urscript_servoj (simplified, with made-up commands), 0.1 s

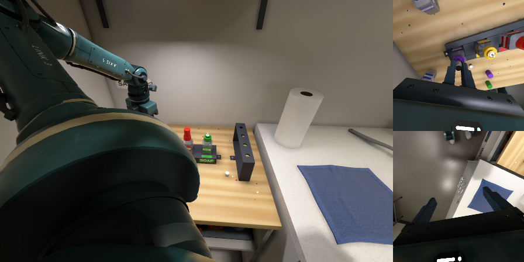R joints 123 33 -95 101 -60 97 -111, 401 -113 1240, 0 0 -100, 0 100 0, 110. L joints 33 126 -74 100 -62 54 -4, 171 633 1021, 0 2 -100, 44 -90 -1, 14. Torso joints 478. Base. Head 60 38. Camera 72 72 1419, 40 69 -61, 87 -50 0
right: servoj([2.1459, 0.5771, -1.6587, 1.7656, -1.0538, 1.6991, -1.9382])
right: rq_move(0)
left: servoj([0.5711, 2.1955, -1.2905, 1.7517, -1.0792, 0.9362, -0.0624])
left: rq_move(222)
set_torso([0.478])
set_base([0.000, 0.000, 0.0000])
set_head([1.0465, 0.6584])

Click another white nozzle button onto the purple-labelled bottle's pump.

right: servoj([2.1460, 0.5640, -1.6589, 1.7539, -1.0525, 1.7017, -1.9373])
left: servoj([0.5653, 2.1610, -1.3120, 1.7336, -1.0847, 0.9158, -0.0637])
left: rq_move(255)
set_torso([0.477])
set_base([0.000, 0.000, -0.0001])
